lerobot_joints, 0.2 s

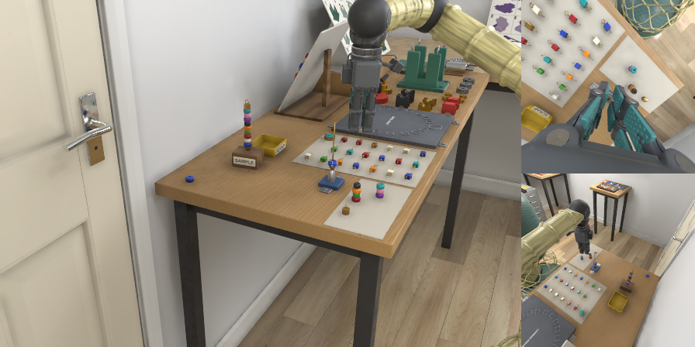R joints 121 52 81 119 114 95 -113, 592 -182 159, 1 0 -100, 0 100 0, 10. Torso joints 433. Base. Camera 740 942 569, 6 -90 -43, -100 -6 -1
{"j1.pos": 121.2, "j2.pos": 51.7, "j3.pos": 81.1, "j4.pos": 119.2, "j5.pos": 114.0, "j6.pos": 94.6, "j7.pos": -113.0, "grip.pos": 9, "t1.pos": 432.5, "forward.pos": 0.0, "left.pos": 0.0, "turn_left.pos": 0.0}

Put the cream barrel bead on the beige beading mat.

{"j1.pos": 118.7, "j2.pos": 53.2, "j3.pos": 79.6, "j4.pos": 123.8, "j5.pos": 111.2, "j6.pos": 91.4, "j7.pos": -110.7, "grip.pos": 6, "t1.pos": 431.9, "forward.pos": 0.0, "left.pos": 0.0, "turn_left.pos": 0.0}
